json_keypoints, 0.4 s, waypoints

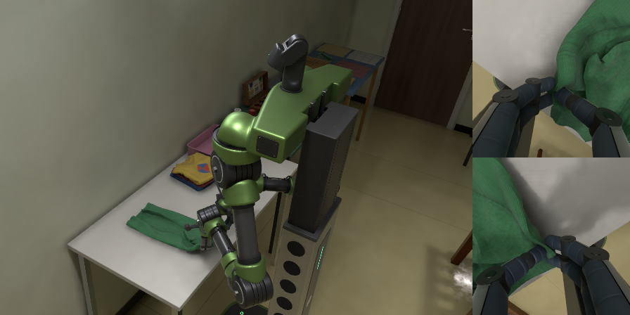R 258 -61 55, 1 1 -100, -55 -83 -1, 0, tips 0 -13 144, 12 1 146, -12 0 145. L 262 71 56, 2 0 -100, 62 -78 1, 0, tips 0 12 145, 12 -3 147, -12 -3 146. Base. Camera -393 1144 1328, 38 -74 -55, -86 -50 8
{"right": {"points": [256.7, -61.4, 175.3, 263.7, -52.2, 55.4, 252.7, -68.8, 55.2], "thumb": [0.0, -13.1, 143.5], "index": [11.5, 1.3, 145.6], "middle": [-11.5, -0.4, 145.0]}, "left": {"points": [260.0, 71.5, 175.6, 268.1, 63.1, 55.8, 255.6, 78.8, 55.5], "thumb": [0.0, 11.6, 144.9], "index": [11.5, -3.1, 146.7], "middle": [-11.5, -3.1, 146.4]}, "base": [0.0, 0.0, 0.000]}

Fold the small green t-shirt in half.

{"right": {"points": [287.8, -57.7, 226.2, 290.7, -50.1, 106.0, 278.9, -66.9, 106.4], "thumb": [0.0, 6.9, 133.8], "index": [11.5, -14.2, 137.0], "middle": [-11.5, -14.7, 136.9]}, "left": {"points": [290.4, 71.7, 227.0, 293.6, 64.9, 106.8, 280.6, 80.5, 107.2], "thumb": [0.0, -11.3, 133.0], "index": [11.5, 14.8, 136.7], "middle": [-11.5, 13.6, 137.1]}}
